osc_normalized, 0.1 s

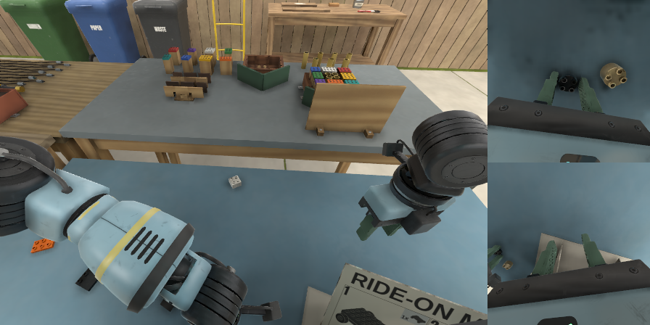R 355 -282 922, 0 0 -100, 5 -100 0, 45. L 270 20 752, 0 0 -100, -94 34 0, 37. Base. Head -7 46. Camera 199 -10 1300, 69 -8 -72, -12 -99 0

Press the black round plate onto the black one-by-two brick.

[0.000, 0.000, 0.000, 0.000, 0.000, 0.000, 0.19, 0.000, 0.000, 0.000, 0.001, 0.001, -0.004, 1.00, 0.000, 0.000, 0.000, 0.000, 0.000]
